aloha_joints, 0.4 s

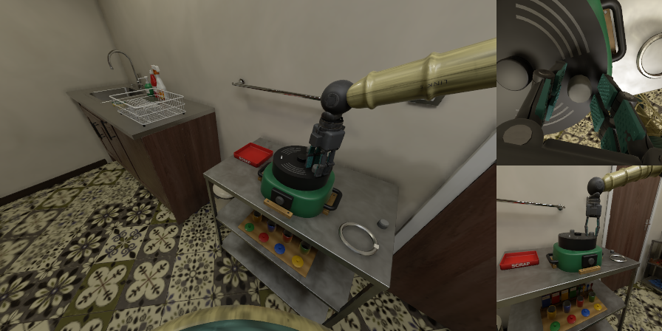R joints 149 34 39 116 131 67 114, 629 -163 178, -1 0 -100, -90 -44 0, 44. Torso joints 467. Camera 136 12 530, 79 11 -60, 14 -99 0
[2.596, 0.594, 0.679, 2.016, 2.281, 1.164, 1.997, 0.39, 0.467]

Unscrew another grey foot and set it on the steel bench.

[2.707, 0.453, 0.504, 2.017, 2.447, 1.035, 2.759, 0.39, 0.466]
